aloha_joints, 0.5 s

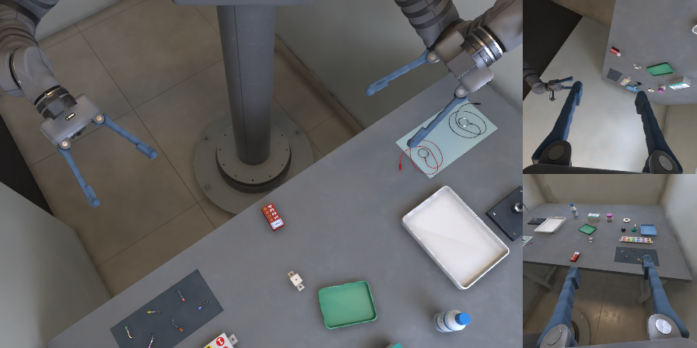R joints 2 53 -1 131 -124 65 -37, 497 -219 998, 60 63 -49, 76 -64 10, 124. L joints 11 39 28 131 -131 130 -53, 401 285 1069, 36 -70 -61, 75 61 -26, 107. Camera 804 51 1714, -40 -1 -92, -1 100 -1
[0.184, 0.679, 0.491, 2.286, -2.294, 2.275, -0.917, 0.86, 0.041, 0.918, -0.011, 2.280, -2.171, 1.132, -0.640, 1.00]

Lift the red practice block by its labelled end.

[0.622, 0.688, -0.275, 1.989, -2.503, 2.339, -0.218, 0.65, 0.346, 0.763, -0.361, 2.172, -2.385, 1.229, -0.577, 0.88]
